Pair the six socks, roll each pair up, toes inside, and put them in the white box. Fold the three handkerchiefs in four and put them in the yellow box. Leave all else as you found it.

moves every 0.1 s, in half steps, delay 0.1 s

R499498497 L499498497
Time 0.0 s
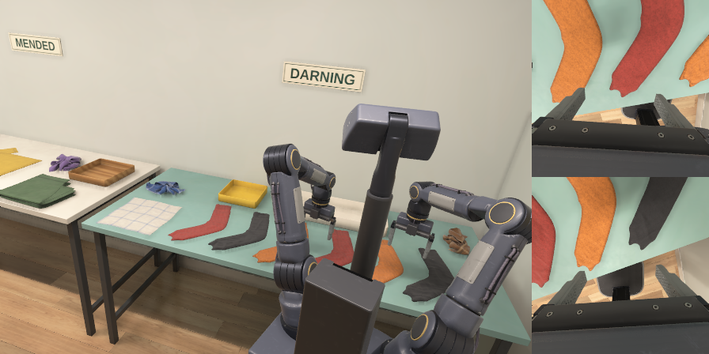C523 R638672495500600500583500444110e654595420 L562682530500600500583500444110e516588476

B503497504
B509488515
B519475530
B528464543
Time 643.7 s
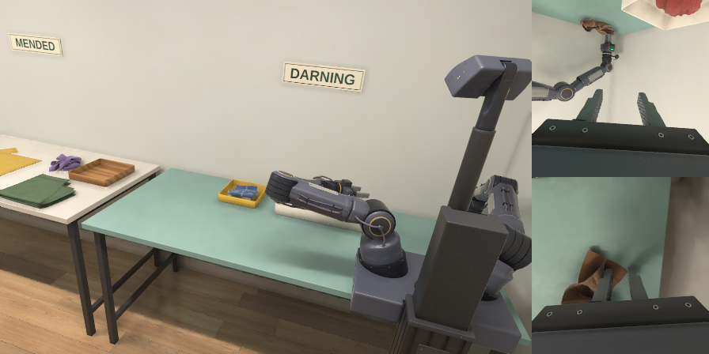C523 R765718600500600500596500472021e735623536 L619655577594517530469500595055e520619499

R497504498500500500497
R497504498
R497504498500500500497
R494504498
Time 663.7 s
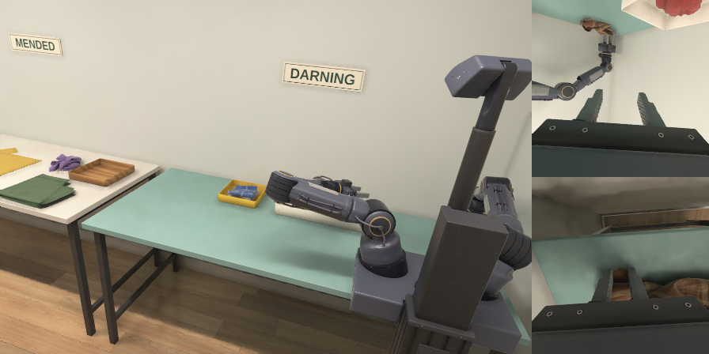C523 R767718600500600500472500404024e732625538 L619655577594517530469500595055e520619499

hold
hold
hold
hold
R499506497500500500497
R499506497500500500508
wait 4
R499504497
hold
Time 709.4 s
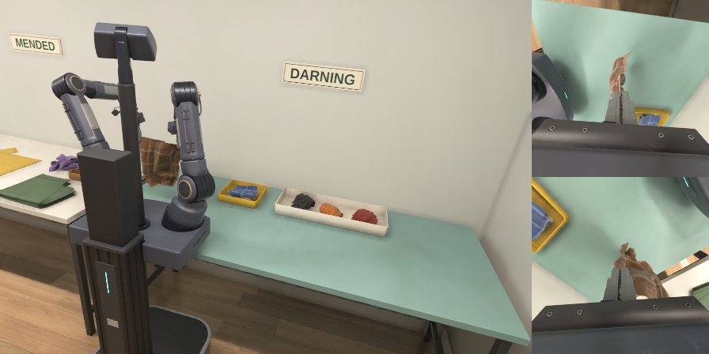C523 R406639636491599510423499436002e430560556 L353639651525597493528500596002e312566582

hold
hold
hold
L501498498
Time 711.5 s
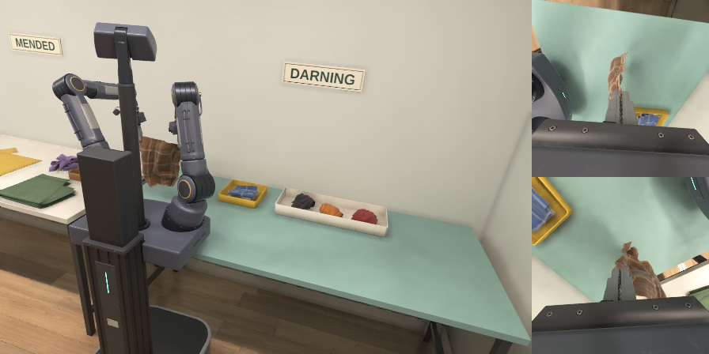C523 R406639638491599511429501430002e430561558 L354639653525597493528500596002e311568585

R509502523505472496500 L509496523
R509502523505472496500 L507496522
R511502524505472496500 L508496524
R511502524505474496500 L508498524
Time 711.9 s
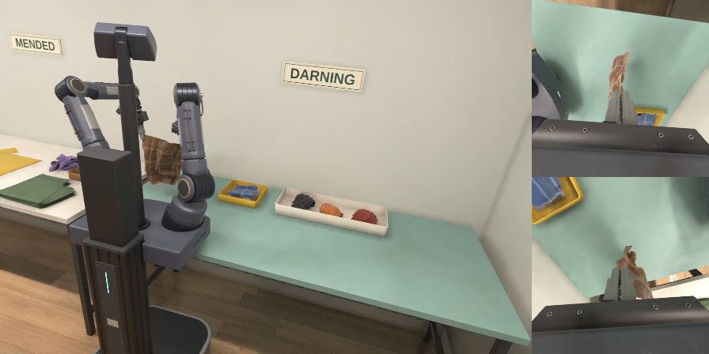C523 R408640644492599512444506417002e431562562 L355638659525597493528500596002e309571591

R511502524505474496500 L509498523
R511500524505474496500 L509498523
R511500524505472496500 L508496524
R510500525506472494500 L508498524
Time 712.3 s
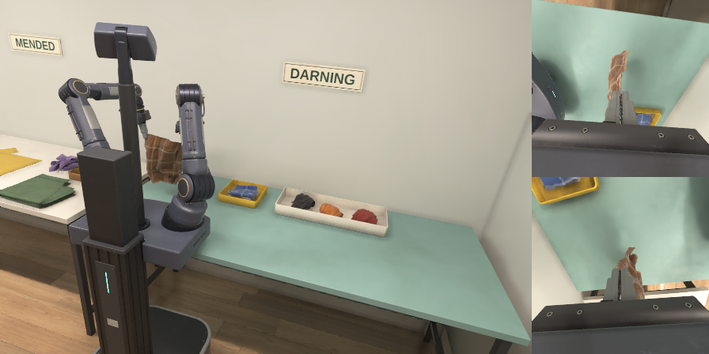C523 R410641649492599514462510408002e432563566 L357638664525597493528500596002e309574597

R509502523506474494500 L508498524
R509502523505474496500 L508498524
R512502525503474495500 L510498525
R511500527504472493500 L510498525
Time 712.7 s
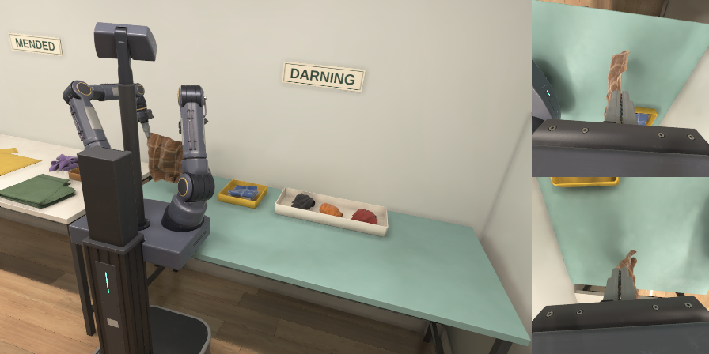C523 R412641655493598516481514403002e433565570 L358638670525597493528500596002e310577603

R510500525504474493500 L509500527
R511502524504474493500 L509498527
R512502525503474492500 L509500527e505522532
R512500525503474492500 L510500525e505522532
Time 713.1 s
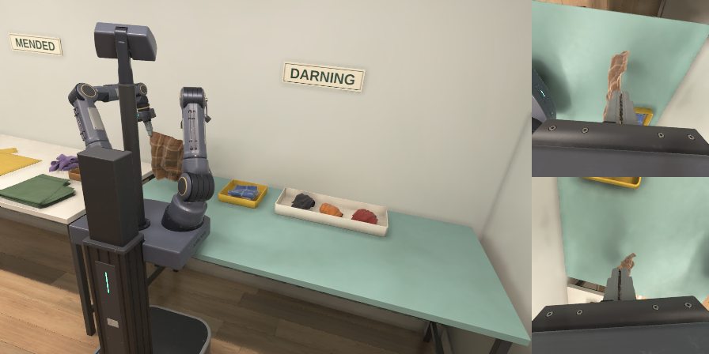C523 R414642661495598517501517401002e433567575 L360638676525597493528500596002e311580609

R511500527504474493500 L509500527
R512500525504474493500 L507500526
R512502525503474492500 L508500524
R510500525502474494500 L509500527
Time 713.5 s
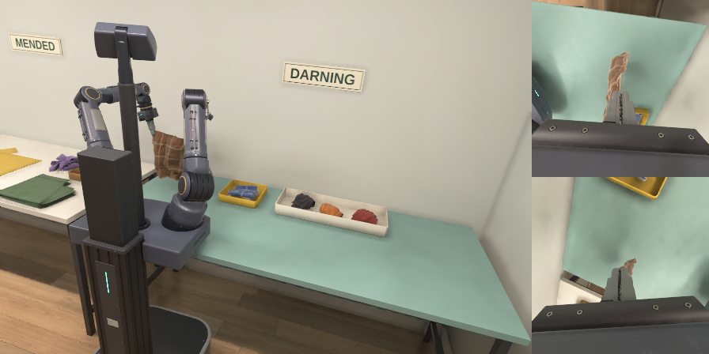C523 R416642667497598518520519404002e434570580 L361639683525597493528500596002e313584615

R511500527503474495500 L509500527
R513500528504472493500 L509502527
R512500525504474493500 L509502527
R511500524504476493500 L507502526
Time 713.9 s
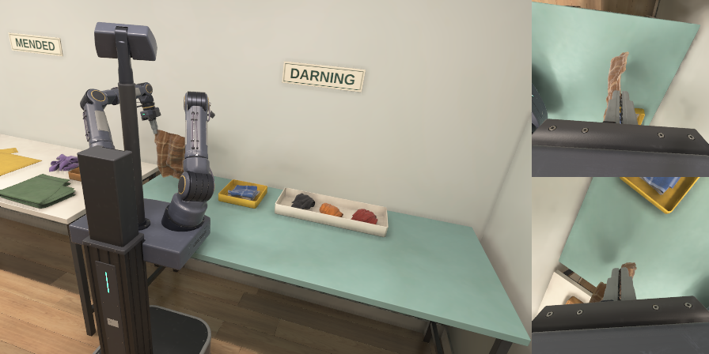C523 R418643673497598520539519410002e435573584 L363640689525597493528500596002e316587620

R509500515502484497500 L505500515
R504498505501494498500 L502498504
hold
hold
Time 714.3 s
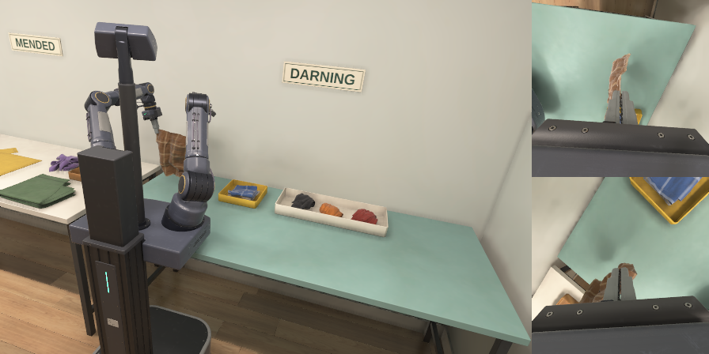C523 R419643676498598521548519414002e435575587 L363640692525597493528500596002e319590623

hold
hold
hold
hold
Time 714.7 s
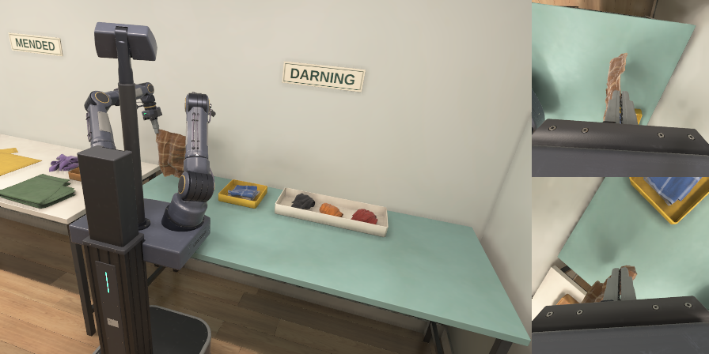C523 R419643676498598521548519414002e435575587 L363640692525597493528500596002e319590623

hold
hold
hold
hold
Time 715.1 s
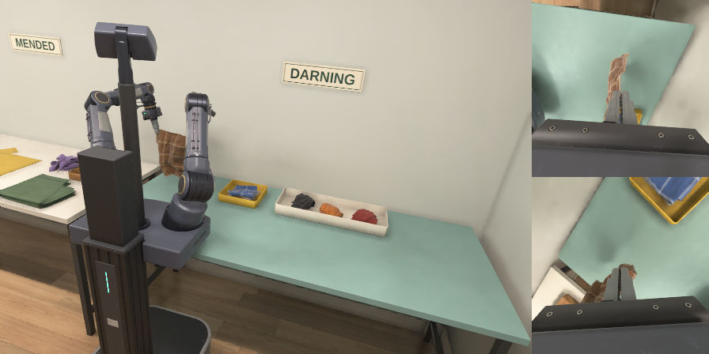C523 R419643676498598521548519414002e435575587 L363640692525597493528500596002e319590623

hold
hold
hold
hold
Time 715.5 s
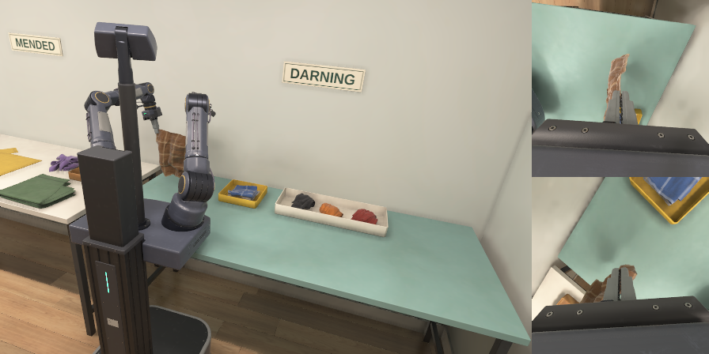C523 R419643676498598521548519414002e435575587 L363640692525597493528500596002e319590623

hold
hold
hold
hold
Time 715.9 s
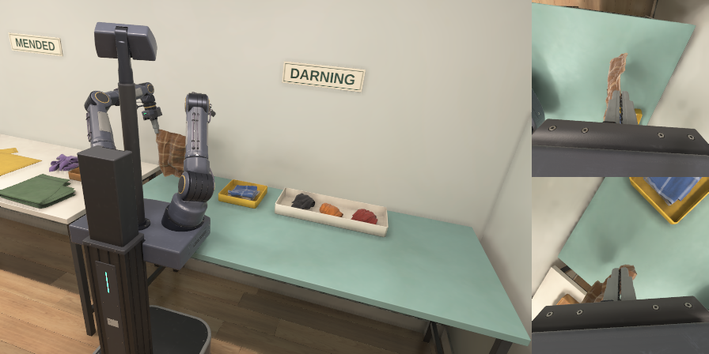C523 R419643676498598521548519414002e435575587 L363640692525597493528500596002e319590623

hold
hold
hold
hold
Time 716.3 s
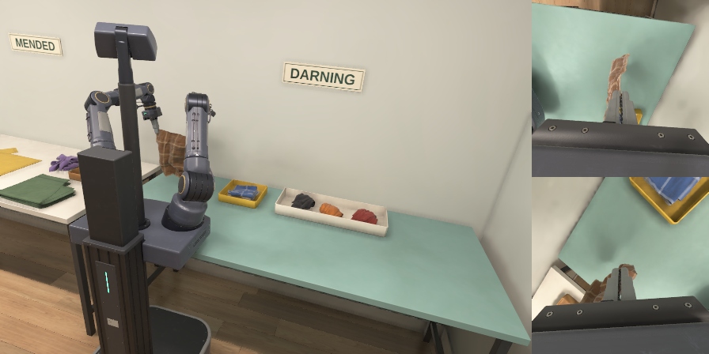C523 R419643676498598521548519414002e435575587 L363640692525597493528500596002e319590623

hold
hold
hold
hold
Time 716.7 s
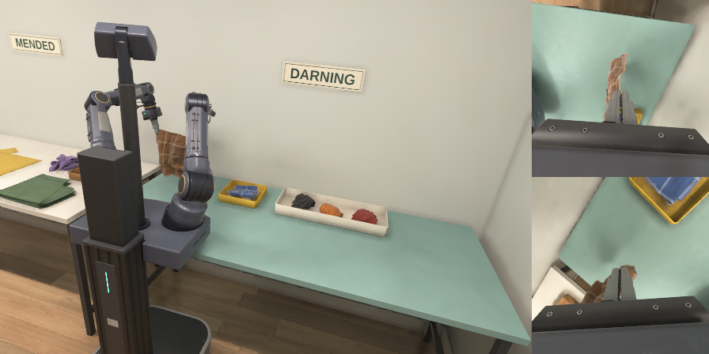C523 R419643676498598521548519414002e435575587 L363640692525597493528500596002e319590623

hold
hold
hold
hold
hold
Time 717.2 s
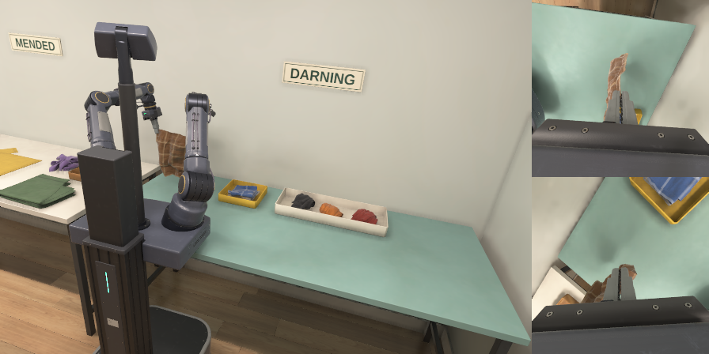C523 R419643676498598521548519414002e435575587 L363640692525597493528500596002e319590623

hold
hold
hold
R514504490498498499500 L514504490
R527508484496498499500 L525508483
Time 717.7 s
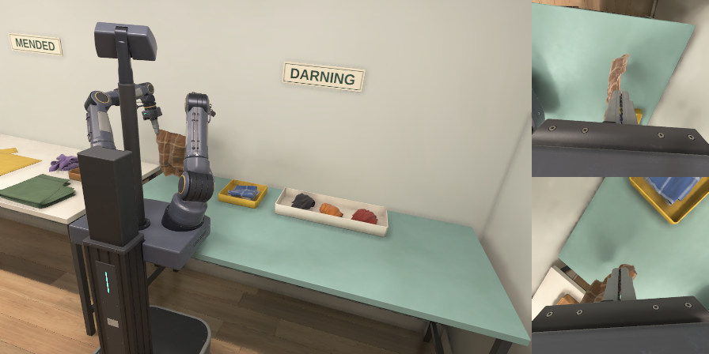C523 R419643676498598521548519414002e435575587 L363640692525597493528500596002e319590623

R535512480496500499500 L532512480
R533512479496500499500 L530512479
R531514478496500499500 L529516481
R530516479496500499500 L526516481e499506502
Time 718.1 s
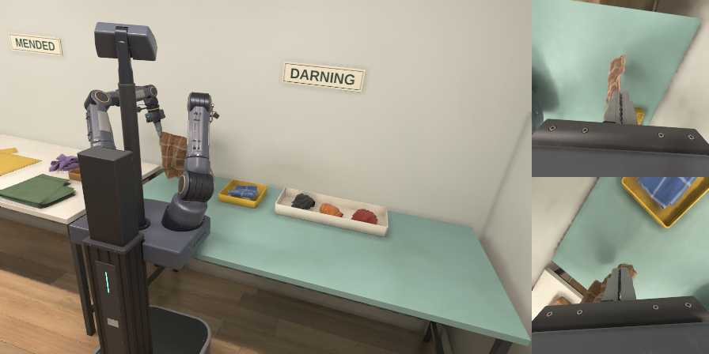C523 R425645673499598518548516414002e438574586 L369642689525597493528500596002e319588622

R528520480494500498500 L526520481
R523522479494500498500 L523522479
R518524476494500498500 L518522476
R513524473494500498500 L512524474
